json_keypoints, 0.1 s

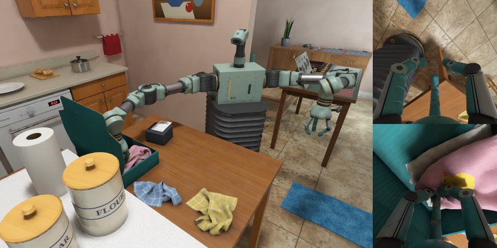R 461 -679 39, 2 -2 -100, 24 97 -1, 2, tips 0 -5 146, 11 7 141, -5 8 147. L 434 278 130, 0 0 -100, 86 50 0, 36, tips 0 26 146, 23 -13 147, -23 -13 147. Base. Camera 1279 -454 710, -86 9 -50, 11 99 -1
{"right": {"points": [459.5, -677.5, 159.4, 458.8, -690.2, 39.5, 464.2, -668.5, 39.3], "thumb": [0.0, -5.5, 146.3], "index": [11.1, 6.7, 140.7], "middle": [-5.1, 7.6, 147.1]}, "left": {"points": [434.4, 277.3, 249.7, 458.4, 291.9, 129.7, 409.6, 263.6, 129.7], "thumb": [0.0, 25.8, 146.4], "index": [23.0, -13.4, 146.8], "middle": [-22.8, -12.9, 146.5]}, "base": [0.0, 0.0, 0.000]}

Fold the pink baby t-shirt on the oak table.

{"right": {"points": [455.9, -675.9, 167.2, 453.7, -703.7, 47.7, 466.3, -654.6, 46.8], "thumb": [0.0, 24.3, 124.1], "index": [-10.3, -6.3, 124.9], "middle": [29.5, -16.8, 111.4]}, "left": {"points": [434.9, 276.2, 249.8, 459.0, 291.2, 129.8, 409.9, 262.6, 129.8], "thumb": [0.0, 25.9, 146.4], "index": [23.8, -13.9, 146.8], "middle": [-23.0, -13.2, 146.7]}, "base": [0.0, -0.1, 0.000]}
